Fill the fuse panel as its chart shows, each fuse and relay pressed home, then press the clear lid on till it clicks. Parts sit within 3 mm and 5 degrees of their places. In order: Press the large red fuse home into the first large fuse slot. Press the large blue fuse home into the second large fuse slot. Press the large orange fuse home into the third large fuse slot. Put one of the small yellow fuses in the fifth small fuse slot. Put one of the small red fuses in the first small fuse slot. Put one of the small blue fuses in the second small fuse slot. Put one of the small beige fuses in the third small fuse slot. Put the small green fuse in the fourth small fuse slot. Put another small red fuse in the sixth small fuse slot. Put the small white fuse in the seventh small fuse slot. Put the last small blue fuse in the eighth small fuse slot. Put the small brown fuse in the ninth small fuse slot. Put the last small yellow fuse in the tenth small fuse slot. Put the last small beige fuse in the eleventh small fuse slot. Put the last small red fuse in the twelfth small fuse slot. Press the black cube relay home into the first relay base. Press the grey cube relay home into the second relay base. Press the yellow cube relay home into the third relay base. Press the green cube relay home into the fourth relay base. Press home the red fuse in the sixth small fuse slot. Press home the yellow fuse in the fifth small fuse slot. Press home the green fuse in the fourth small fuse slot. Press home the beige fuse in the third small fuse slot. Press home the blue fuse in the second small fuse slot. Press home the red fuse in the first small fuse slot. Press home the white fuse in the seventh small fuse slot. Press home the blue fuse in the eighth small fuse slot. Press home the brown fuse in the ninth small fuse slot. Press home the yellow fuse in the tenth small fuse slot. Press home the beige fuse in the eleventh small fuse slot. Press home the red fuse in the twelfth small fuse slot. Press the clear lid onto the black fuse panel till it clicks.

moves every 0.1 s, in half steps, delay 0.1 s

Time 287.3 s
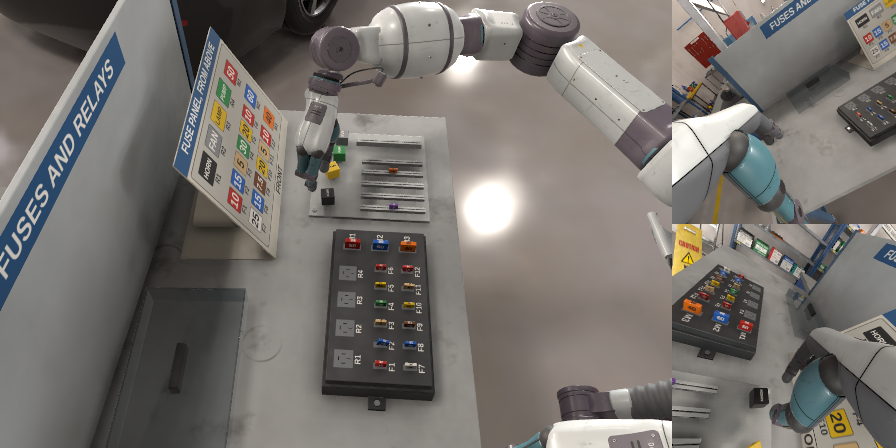C552 R490708448498600496463496407023t522528653i522588655m509554593e605663501 L556658286500600500600500496119t522514652i530370654m506370654e609651183

R525534491500452498500
R519536492500464498500
R511540496502480498500
R504534499
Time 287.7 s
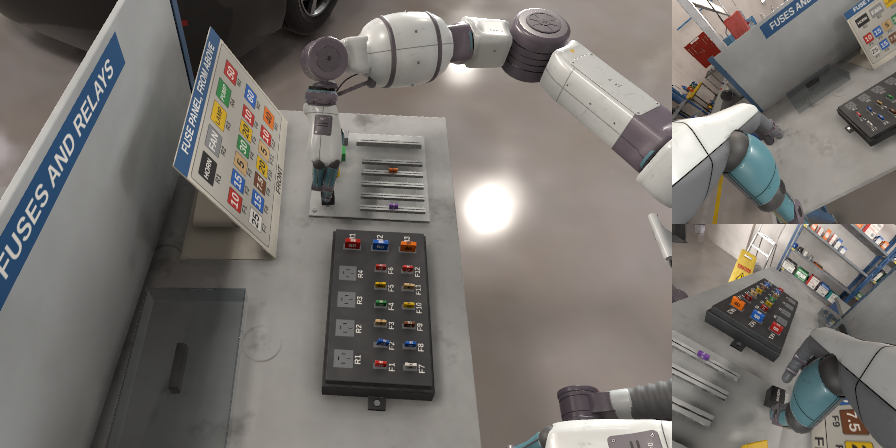C552 R495714447499600495494495400023t522528653i522588655m509554593e600665499 L556658286500600500600500496119t522514652i530370654m506370654e610650183

R500520500
hold
hold
hold
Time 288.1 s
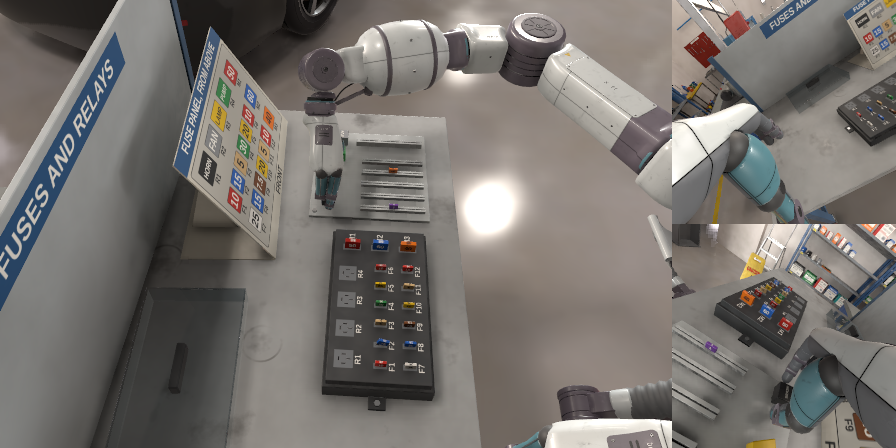C552 R496719447500600496497496400023t522528653i522588655m509554593e599667499 L556658286500600500600500496119t522514652i530370654m506370654e610650183

Rt500504500i501496500
Rt500506500i501494500
hold
Rt499505500i500494500
Rt499504500i500495500
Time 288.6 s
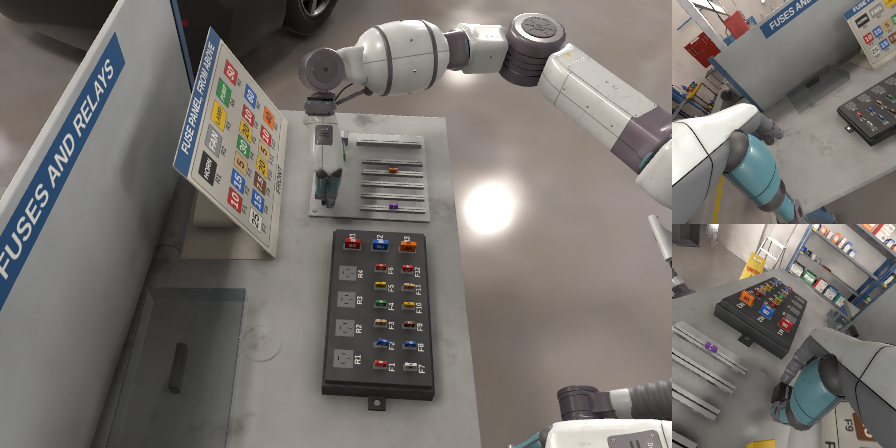C552 R496719447500600496497496400015t522533653i523583655m509554593e599667499 L556658286500600500600500496119t522514652i530370654m506370654e610650183

Rt500504500i501494500
Rt501502499i501496499
Rt501508497i501491497m500500497
Rt501514496i502486496m500499496
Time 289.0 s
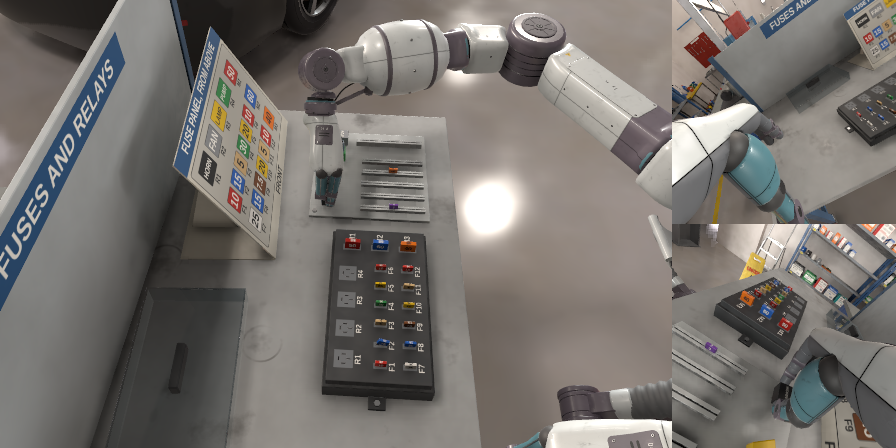C552 R496719447500600496497496400012t522534653i524579655m509554593e599667499 L556658286500600500600500496119t522514652i530370654m506370654e610650183

Rt501515496i502486496
R500492500t501515496m500500496
R500476500m500500496
R500452500i502486496m500500496
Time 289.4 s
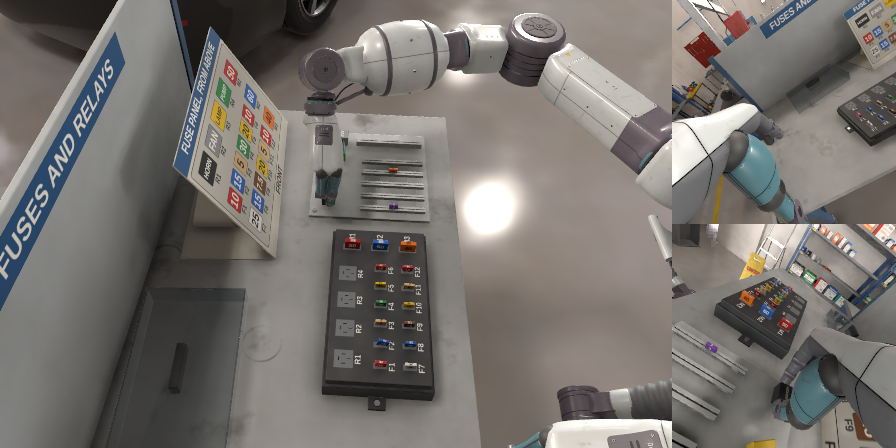C552 R496718447500600496497496400010t522536653i523578655m509553589e599667499 L556658286500600500600500496119t522514652i530370654m506370654e610650183

R500432498m500500496e497474496
R499424486e497466495
R503426465500502500500m500500496
R506444436500504500500
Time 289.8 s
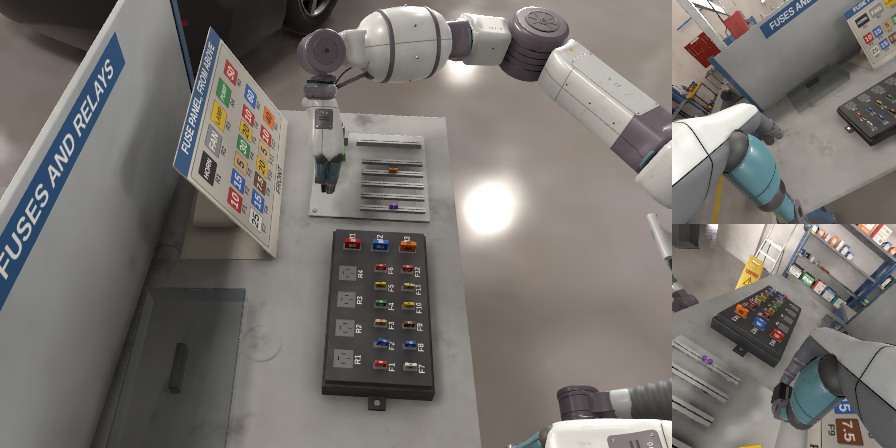C552 R496707446500600496497496400010t522536653i523579655m509554583e599662498 L556658286500600500600500496119t522514652i530370654m506370654e609651183

R508470409500504500500m500501497e488486490
R509490390500504500500e483488487
R510498384498506500500e481486485
R510500384498506500500m500501499e478492484
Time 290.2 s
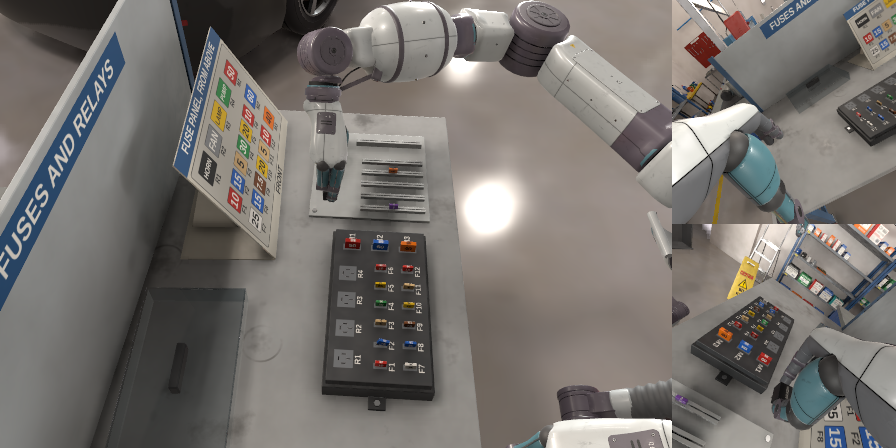C552 R497699429500600496495496400011t522536653i523579655m509555580e597659496 L556658286500600500600500496119t522514652i530370654m506370654e609651183

R511500382498506500500e473488479
R511502382498506500500e469490476
R509500382498506500500e468488474
R509498382498506500500e466486470
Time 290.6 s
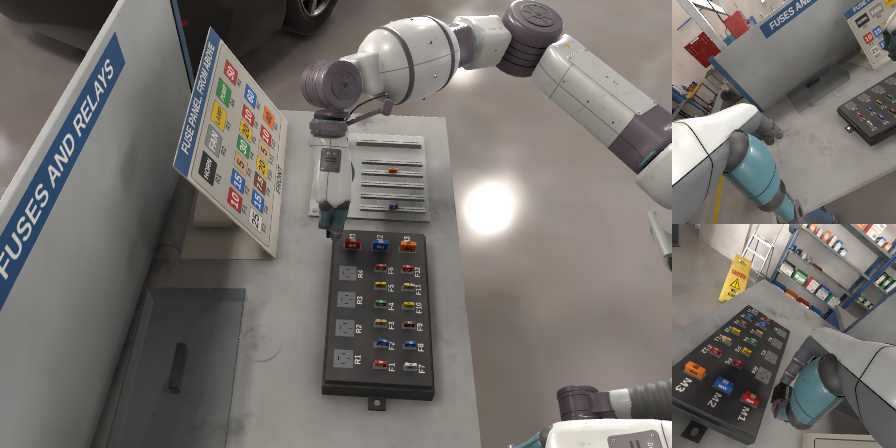C552 R499699403500600496490496401011t522536653i523579655m509555579e589655490 L556658286500600500600500496119t522514652i530370654m506370654e609651183

R511502382498506500500e460482463
R511502382498506502500e459478459
R509500382498506502500e459480457
R510500386498506502500e458482455
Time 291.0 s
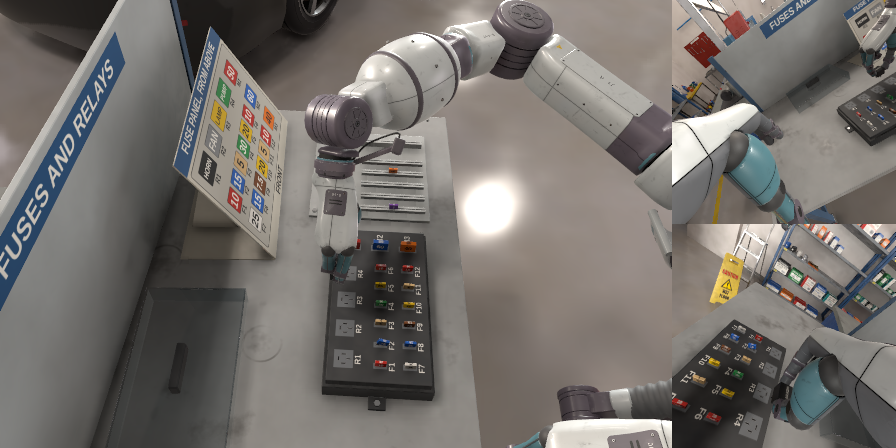C552 R501699379500600497485497401011t522536653i523579655m509555579e581651482 L556658286500600500600500496119t522514652i530370654m506370654e609651183

R509500392498506500500e460478453
R508502407e465480456
R507504423498504500500
R505516444
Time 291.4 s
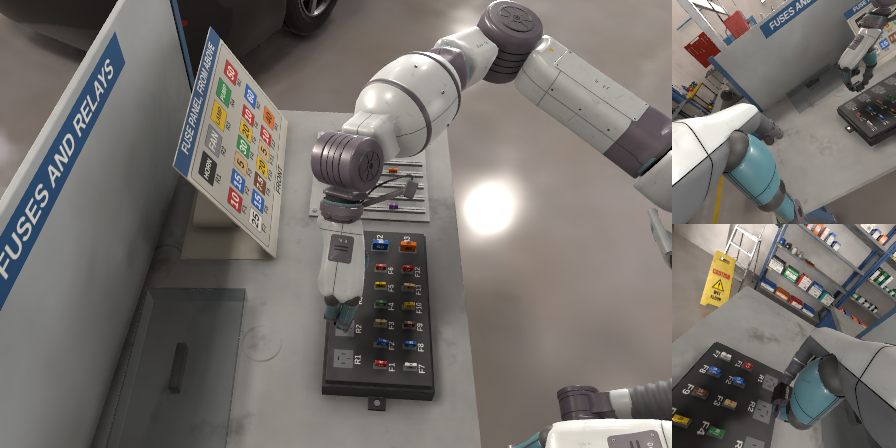C552 R502699361500600497482497402011t522536653i523579655m509555579e575648475 L556658286500600500600500496119t522514652i530370654m506370654e609651183

R503532463
R502538477498502502500
R500534490
R502524498e500506502
